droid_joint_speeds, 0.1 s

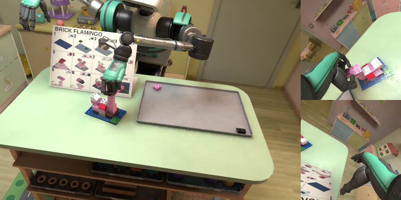R joints 18 115 30 103 108 -78 24, 497 -360 1106, 0 0 -100, 100 0 0, 96, tips 15 -12 123, 21 106 124, 4 106 125, -13 107 122, -28 104 102. L joints 117 28 -87 92 68 -78 59, 623 28 933, 0 1 -100, -99 12 0, 16, tips 16 -23 108, 17 -65 109, 7 -45 63, -10 -43 56, -22 -42 51. Torso joints 124. Base. Camera 1286 357 1499, -75 -18 -63, -29 95 7

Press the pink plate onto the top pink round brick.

[0.00, 0.00, 0.00, 0.00, 0.00, 0.00, 0.00, 0.00, 0.000, 0.000, 0.000, 0.000, 0.000, 0.000, 0.000, 0.000, 0.000, 0.000, 0.000, 0.000, 0.000, 0.000, 0.000, 0.00, 0.00, 0.00, 0.00, 0.00, 0.00, 0.00, 0.99, 0.000, 0.000, 0.000, 0.000, 0.000, 0.000, 0.000, 0.000, 0.000, 0.000, 0.000, 0.000, 0.000, 0.000, 0.000, 0.000, 0.000, 0.000, 0.00]
